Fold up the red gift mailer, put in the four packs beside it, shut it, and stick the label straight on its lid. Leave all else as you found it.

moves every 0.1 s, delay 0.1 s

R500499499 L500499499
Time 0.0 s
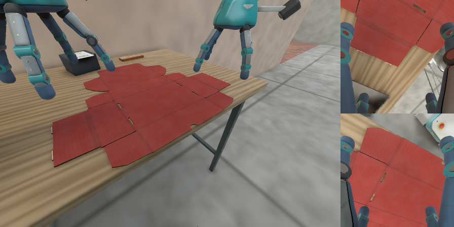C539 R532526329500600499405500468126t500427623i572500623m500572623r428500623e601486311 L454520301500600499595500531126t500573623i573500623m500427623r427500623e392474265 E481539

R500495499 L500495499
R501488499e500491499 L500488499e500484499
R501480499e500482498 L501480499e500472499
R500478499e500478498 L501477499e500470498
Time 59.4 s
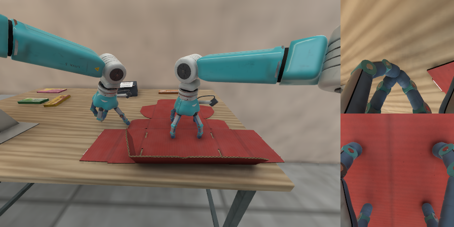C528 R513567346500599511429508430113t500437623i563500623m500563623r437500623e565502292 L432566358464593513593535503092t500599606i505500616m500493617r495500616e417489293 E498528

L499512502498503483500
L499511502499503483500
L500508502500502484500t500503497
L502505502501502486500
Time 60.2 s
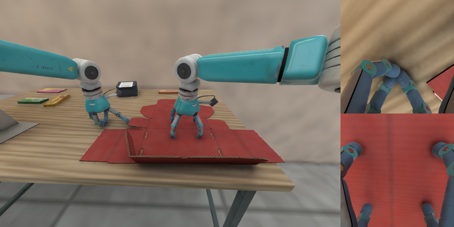C528 R513567346500599511429508430113t500437623i563500623m500563624r437500623e565502292 L432571359501599512600500498091t500597607i505500616m500493617r495500616e406493290 E498528

Lt500505495
Rm500499500 L503499500500500499500t500504496
Rm500499500 Lt500504496
Rm500500499
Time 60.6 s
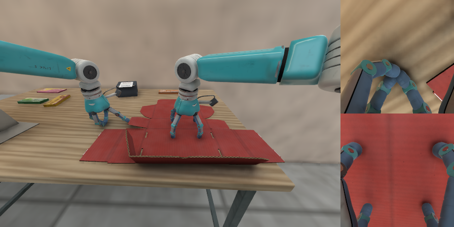C528 R513568346500599511429508430113t500437623i563500623m500563623r437500623e565502292 L432571359502599512600499498091t500597607i505500616m500493617r495500616e406493289 E498528

Rm500500501 L504499501500501499500
Rm500500501 L506498501500501495500t500503496
Rm500500501 L508497501500501492500
L510496502501501492500t500505495
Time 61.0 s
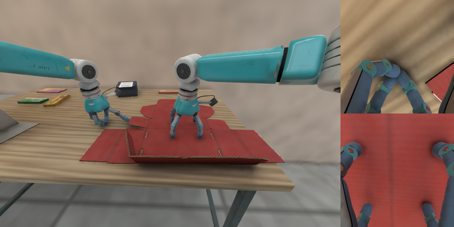C528 R513568346500599511429508430113t500437623i563500623m500563623r437500623e565502292 L433571359508599512600492498089t500596608i505500616m500493617r495500616e405494289 E498528

L511496502501501493500t500507494
L513496501500501494500
L515496501499501496500t500504496
L517494500498501499500
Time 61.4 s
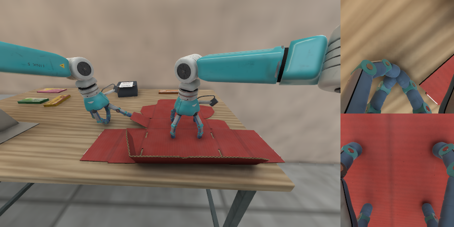C528 R513568346500599511429508430113t500437623i563500623m500563623r437500623e565502292 L437569360518598513598483497096t500602602i505500616m500493617r495500616e404494288 E498528

L515493499498500502500
L510497498498500503500
L505501499t500498502
hold
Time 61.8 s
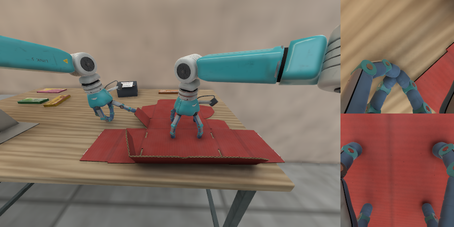C528 R513568346500599511429508430113t500437623i563500623m500563623r437500623e565502292 L440566359518598511598482497098t500604600i505500616m500493617r495500616e405493289 E498528

hold
L511498499499501505500
L519494498498500507500
L524492498498500510500
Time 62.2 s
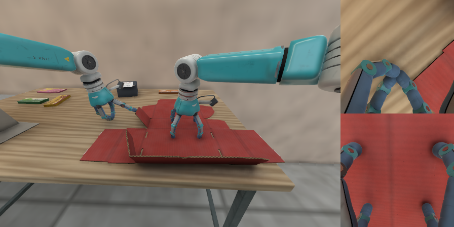C528 R513568346500599512429508430113t500437623i563500623m500563623r437500623e565502292 L443564359517598510599484498096t500603601i505500616m500493617r495500616e407492290 E498528

L524494498498500513500
L523496498499500515500t500499501
L521498498501499516500
L520502498502499515500
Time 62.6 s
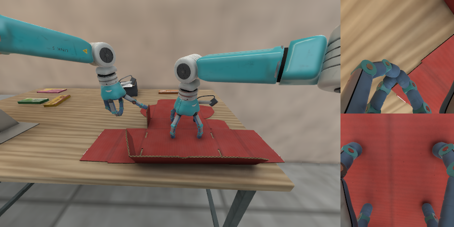C528 R512568346500599512429508430113t500437623i563500623m500563623r437500623e565502292 L453559359503599510600497499098t500605599i505500616m500493617r495500616e415488293 E498528

L519505498503499514500
Ri494500502 L516510498504499513500
Rm500501501 L513513498505499512500
L509516498505500511500
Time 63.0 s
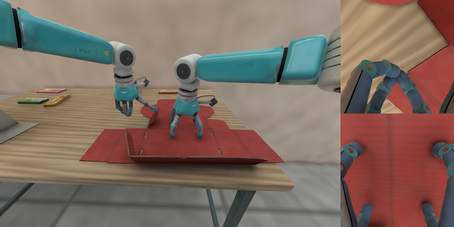C528 R512568346500599512429508431113t500437623i563500623m500563623r437500623e565502292 L461561358491598516600509501099t500605598i505500616m500493617r495500616e424487294 E498528

L506518498505499511500
L504519498506499511500
L503519498506499510500
L506509499
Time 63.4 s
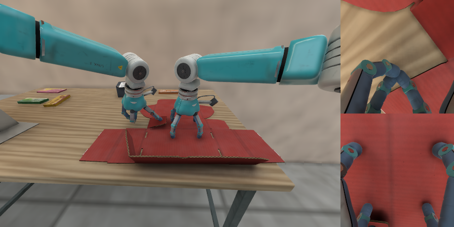C528 R513567346500599511429508430113t500437623i563500623m500563624r437500623e565502292 L465568357480595525598520504096t500602602i505500616m500493617r495500616e431491293 E498528

L502500500
L497491501496501498500
Ri494500501 L492479502492502495500
Rm500500499 L485473503490502492500
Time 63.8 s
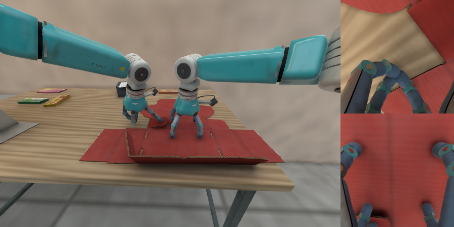C528 R512567346500599511429508430113t500437623i563500623m500564624r437500623e565502292 L463562358485597519599515501096t500602602i505500616m500493617r495500616e428488294 E498528

L481474502490502491500
L478477502491501491500
Ri494500502 L478480501493501492500
L485488501496501495500
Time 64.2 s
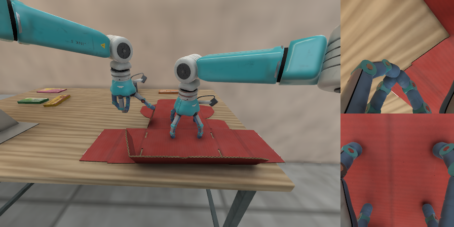C528 R512568346500599511429508430114t500437623i563500623m500564622r437500623e565502292 L455554358496600508600504499096t500602602i505500616m500493617r495500616e419484294 E498528

Rm500500501
hold
hold
Rm500499501
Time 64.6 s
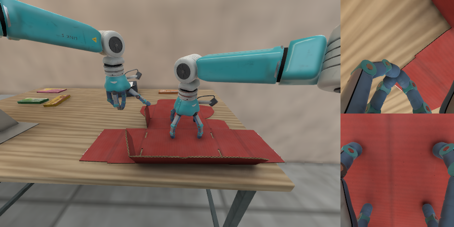C528 R512568346500599511429508430114t500437623i563500623m500564622r437500623e565502292 L454553358498600507600502498096t500602602i505500616m500493617r495500616e418484294 E498528

hold
L500499500
Ri495500503m500499502 L498498499499500501500
L483490494498499507500
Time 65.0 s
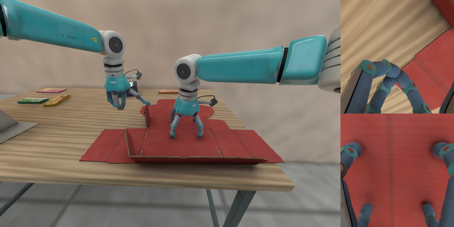C528 R512568346500599511429508430114t500437623i563500623m500564623r437500623e565502292 L453553358497600506600503498096t500602602i505500616m500493617r495500616e418483294 E498528

L467481488497499513500
L460476485497499517500
L460478483496499518500
Ri495500501 L460485480497500516500
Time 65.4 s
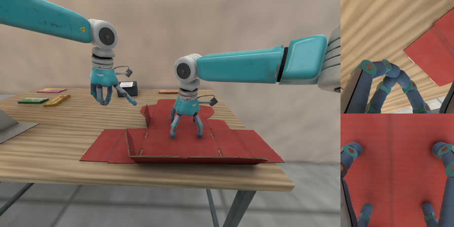C528 R512567346500599511429508430113t500437623i563500624m500563624r437500623e565502292 L437544352474597502597526499096t500602602i505500616m500493617r495500616e410476294 E498528

L460495477498500514500
Rm500499500 L461505475499499512500
L464512473499499511500
Ri495500501 L466516472499500510500
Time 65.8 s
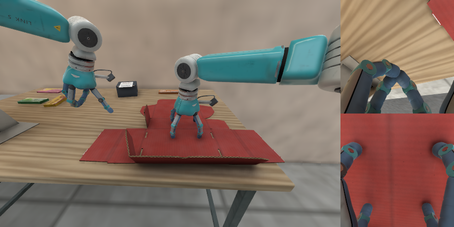C528 R512567346500599511429508430113t500437623i563500623m500563623r437500623e565502292 L420545341457590501590543499096t500602602i505500616m500493617r495500616e397473290 E498528

L468518473500500510500
Rm500499500 L475528476500500507500
L484538480
L494535487
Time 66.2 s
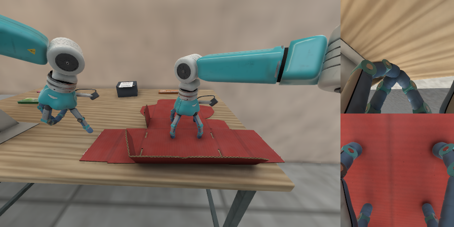C528 R512568346500599511429508430114t500437623i563500623m500564623r437500623e565502292 L409557331448586502586552498096t500602602i505500616m500493617r495500616e390477286 E498528

L501523496
Rm500499501 L507511500
Ri495500502 L509506500
L506509500499500494500
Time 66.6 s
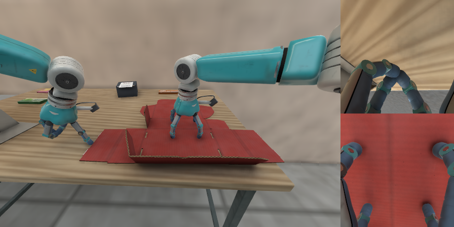C528 R512568346500599512429508430114t500437623i563500623m500564623r437500623e565502292 L410562330450586502586550499095t500601603i505500616m500493617r495500616e391480286 E498528

L501513500499500487500
L498514500499500485500t500503497
L499512500500500485500
L499512500500501484500t500503497
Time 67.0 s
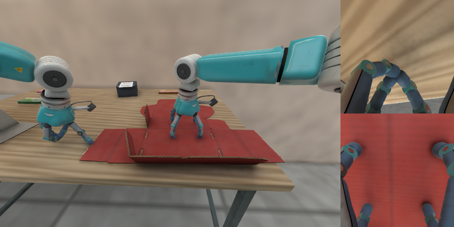C528 R512568346500599511429508430113t500437623i563500623m500564623r437500623e565502292 L409567329470595501595530499092t500599606i505500616m500493617r495500616e383482281 E498528

Rm500498502 L499512501500501483500t500502497
L500509501500500485500
L501505501500500487500
L501502501500501489500t500504496
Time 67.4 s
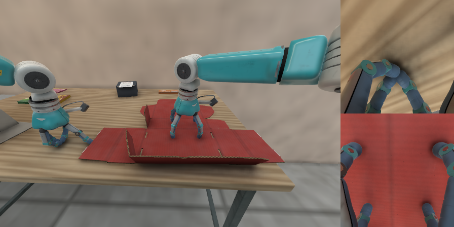C528 R512567346500599511429508430113t500437623i563500623m500563624r437500623e565502292 L410571329492600500600508498090t500597607i505500616m500493617r495500616e377485276 E498528

Ri496500502 L501500501500500491500
L501500501500500494500m500513490
L502500501
Rm500499500
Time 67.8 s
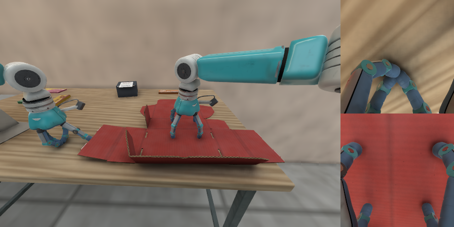C528 R512567346500599511429508430113t500437623i563500623m500563624r437500623e565502292 L410571329501600500600499498094t500600605i505500616m500493617r495500616e375485274 E498528

Ri496500501
hold
L501499500500500499500i487500490
L504498500500500496500
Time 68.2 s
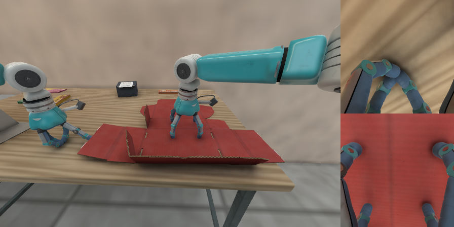C528 R512568346500599511429508430113t500437623i563500623m500564623r437500623e565502292 L410571329502600500600498498094t500601604i505500616m500493616r495500616e375485274 E498528

Rm500498501 L506495500500500493500
L507492501500500492500
L508489501500500493500
L509485500500500496500
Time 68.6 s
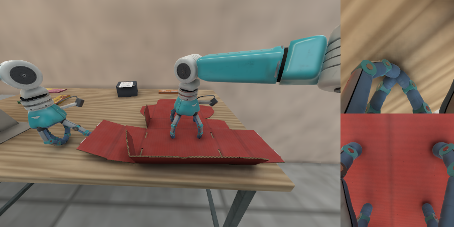C528 R512568346500599511429508430113t500437623i563500623m500564623r437500623e565502292 L413569329512599500599488498095t500601604i504500616m500493616r495500616e374485272 E498528

L511480500
L516475500
L521473500500500501500
L524474500
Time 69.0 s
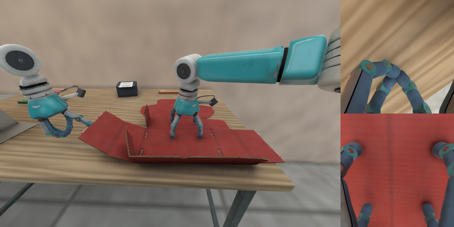C528 R512568346500599511429508430113t500437623i563500623m500564623r437500623e565502292 L421558329512599500599488498095t500601604i504500616m500493616r495500616e374481273 E498528

L526476500
L528479500
L531482501499500500500
L532486500
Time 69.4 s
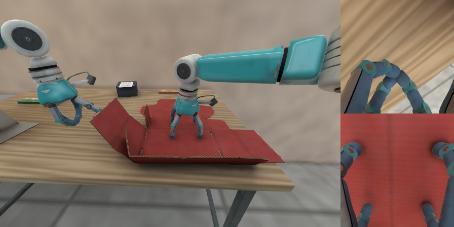C528 R512568346500599511429508430113t500437623i563500623m500564623r437500623e565502292 L432550329512599500599488498095t500601604i504500616m500493616r495500616e378477278 E498528

L533488500
L533491500
L531494500
L519497501
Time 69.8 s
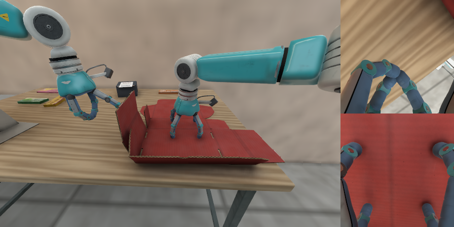C528 R512568346500599511429508430113t500437623i563500623m500564623r437500623e565502292 L445546328512599500599488498095t500601603i504500616m500493616r495500616e385477283 E498528

L506499501
hold
hold
hold
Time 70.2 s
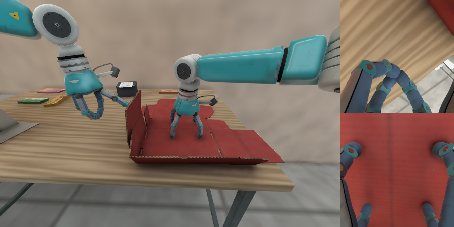C528 R512568346500599511429508430113t500437623i563500623m500564623r437500623e565502292 L447546329512599500599488498095t500602603i504500616m500493616r495500616e386477284 E498528

R501489499i496500502 L500489500t500482514i506500502m500493502r494500502
R501467499 L500478500t500445520i548500508m500449507r452500508
R501449500i500500501m500499500 L501471500t500444517i553500509m500447507r447500509
R502447495501501500500i502500499m500501500 L501473498500499500500t500457505i551500504m500453503r449500504
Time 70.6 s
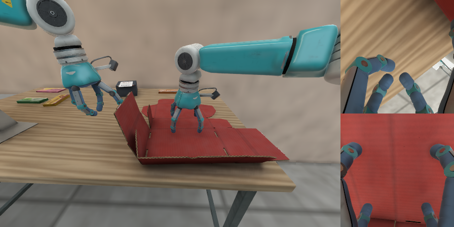C528 R513553345500599513428509431112t500437623i561500625m500562624r437500623e569497293 L447537329512599500599488498085t500550624i544500626m500452626r456500626e386473283 E498528

R508457484498503499500i503500499 L505483498500492500500t500484499i528500498m500477498r472500498
R516470472495505498500e525489501 L509493499499485500500t500504500
R523485463494507498500i502500499 L512497499498481501500t500518501
R526496458493508497500 L512497499499480501500t500520500
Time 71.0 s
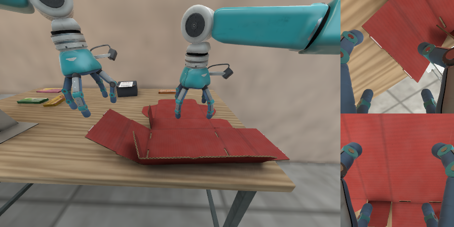C528 R519543335503600508424507435113t500437623i563500624m500563624r437500623e579493294 L450534328511599501598489517098t500549624i563500624m500437624r437500624e387471284 E498528

R527503456492508497500 L512497499499481500500
R527503456491507497500e531504491 L512497499499481500500
R527503455491507497500e531497492 L512498499499481500500t500503500
R527503455491508497500e530492492 L512498499499481501500
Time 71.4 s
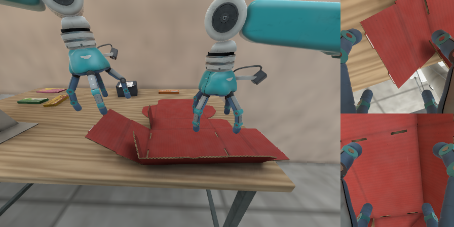C528 R530544316507600496417504444113t500437623i564500623m500563624r437500623e593495290 L455534328510599502589490544112t500563623i563500623m500437623r437500623e391470286 E498528

R526503456491508497500e530492490 L511497499499481501500
R527503456492508497500e528497488 L512497499499481500500
R527504455492508497500 L512497499499481500500
R527503455491508497500 L512497499499481500500
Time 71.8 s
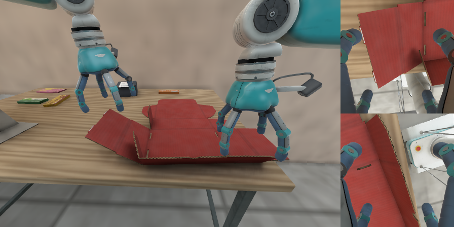C528 R542546297510598484411501454113t500437623i564500623m500563624r437500623e606493284 L460533328508600503573492568113t500564623i563500623m500437623r437500623e395470288 E498528

R527502457491507497500e527493485 L512497499499481500500
R526503457492507497500e528489484 L511498499499481500500
R526503456492508497500 L511498499499481501500
R525503458492507498500 L512498499499481501500
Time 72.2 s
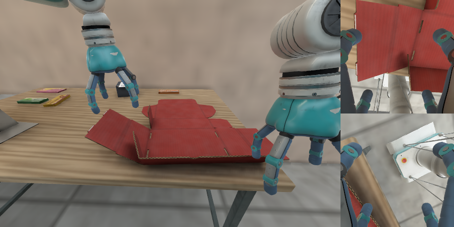C528 R553547277512595471407500464113t500437623i564500623m500563624r437500623e617491276 L465533328507600504551493586113t500564623i563500623m500437623r437500623e400469290 E498528

R516501474495504499500 L513499499499481500500
L512499500499481500500
L514501500498481500500
R500499500 L517502499499481500500
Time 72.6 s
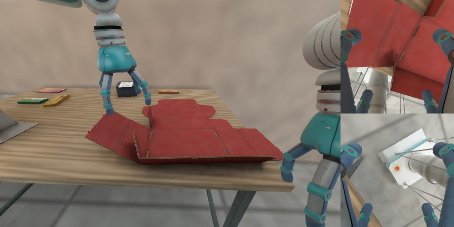C528 R557548271511593466405499467113t500437623i564500623m500563624r437500623e622491273 L471533328505600503524496597113t500564623i563500623m500437623r437500623e405470292 E498528

L519503498499481501500
R500499499 L519504499499481501500
L519505499499481500500
L519505499499481500500
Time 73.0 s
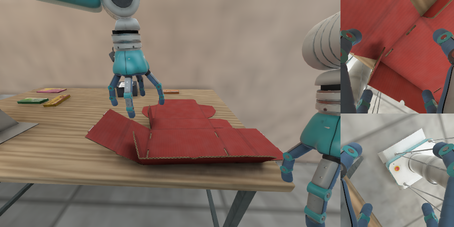C528 R557548271511593466405499467113t500437623i564500623m500563624r437500623e621491273 L479535328503600503496497600113t500564623i563500623m500437623r437500623e413471294 E498528

L519504499499481500500
L519504499499481500500
L519505499499481500500
L519505499499481501500
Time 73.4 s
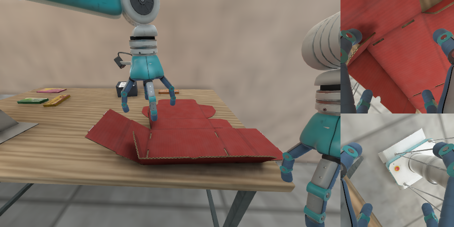C528 R557548271511593466405500467113t500437623i564500623m500563624r437500623e621491273 L487538328502600502467499595113t500564623i563500623m500437623r437500623e422473295 E498528

L519505499499481501500
L518506499499481500500
L516507499499481500500
L514510499499482500500
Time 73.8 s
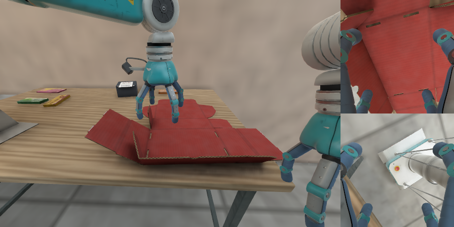C528 R557548271511593466406500467113t500437623i564500623m500563624r437500623e621491273 L495541328500600500442500581113t500564623i563500623m500437623r437500623e431475295 E498528

L513521499499486500500
L511535500500492500500
L507545500500496500500
L502547500
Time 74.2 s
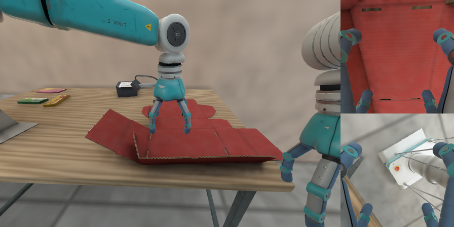C528 R557548271511593466406499467113t500437623i564500623m500563624r437500623e621491273 L499555328500600499431501572113t500564623i563500623m500437623r437500623e438483294 E498528

L500530499
L499510499501501500500
hold
hold
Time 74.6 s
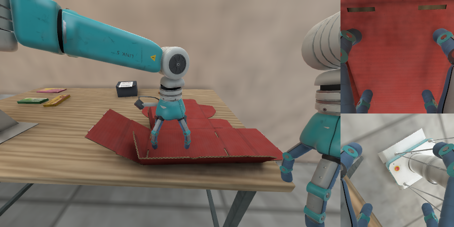C528 R557548271511593466406499467113t500437623i564500623m500563624r437500623e621491273 L499563328500600499431501572113t500564623i563500623m500437623r437500623e439488293 E498528

hold
hold
L500498499
L500497498
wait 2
